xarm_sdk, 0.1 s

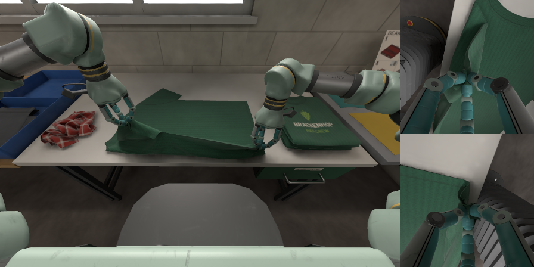R 408 -231 889, -26 1 -97, -94 25 25, 2, tips 0 -6 147, 9 6 147, -7 6 146. L 436 259 987, 0 1 -100, 68 74 1, 2, tips 0 7 147, 7 -6 147, -9 -6 147. Base. Head 0 49. Camera 103 0 1297, 66 0 -75, 0 -100 0
right.set_servo_cartesian([408.0, -230.6, 888.5, 165.6, -3.4, -104.2])
right.set_gripper_position(10)
right.move_thumb(0.0, -5.7, 146.8)
right.move_index(9.1, 6.2, 146.6)
right.move_middle(-7.5, 6.2, 146.2)
left.set_servo_cartesian([435.9, 259.0, 987.4, 179.7, -0.2, 137.5])
left.set_gripper_position(14)
left.move_thumb(0.0, 7.4, 146.9)
left.move_index(7.4, -6.4, 146.9)
left.move_middle(-8.6, -6.0, 146.6)
base.move(0.0, 0.0, 0.0)
head.move(0.0, 48.7)

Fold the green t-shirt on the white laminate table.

right.set_servo_cartesian([386.4, -230.5, 888.3, 165.4, -3.4, -104.2])
right.set_gripper_position(286)
right.move_thumb(0.0, 28.1, 119.6)
right.move_index(-29.6, -16.7, 107.0)
right.move_middle(29.5, -16.9, 107.0)
left.set_servo_cartesian([414.9, 259.2, 987.5, 179.8, -0.4, 137.5])
left.set_gripper_position(284)
left.move_thumb(0.0, -27.5, 120.3)
left.move_index(-29.7, 17.2, 106.5)
left.move_middle(28.7, 17.1, 107.3)
base.move(14.5, 0.0, 0.0)
